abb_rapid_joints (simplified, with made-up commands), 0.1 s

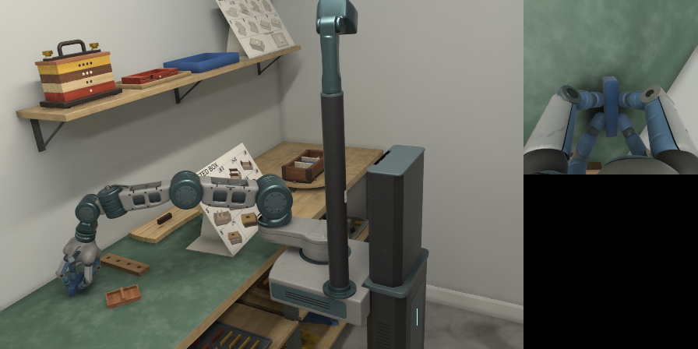R joints -5 -36 69 32 6 58 49, 721 415 25, 30 19 -93, 93 -25 25, 30, tips 0 -24 156, 25 0 156, 0 25 156, -24 0 157. Torso joints 578. Base. Camera -527 1160 817, 53 -77 -35, -84 -53 -9
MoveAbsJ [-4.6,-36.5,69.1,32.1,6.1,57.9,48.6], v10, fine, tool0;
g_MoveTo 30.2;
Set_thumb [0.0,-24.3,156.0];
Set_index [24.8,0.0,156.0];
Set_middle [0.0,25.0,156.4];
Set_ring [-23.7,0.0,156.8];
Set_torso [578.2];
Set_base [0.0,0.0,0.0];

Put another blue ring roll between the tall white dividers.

MoveAbsJ [-4.9,-36.1,68.3,32.1,6.2,58.8,48.4], v40, fine, tool0;
g_MoveTo 15.7;
Set_thumb [0.0,-19.0,154.0];
Set_index [16.1,0.0,152.5];
Set_middle [0.0,16.3,152.7];
Set_ring [-13.5,0.0,152.6];
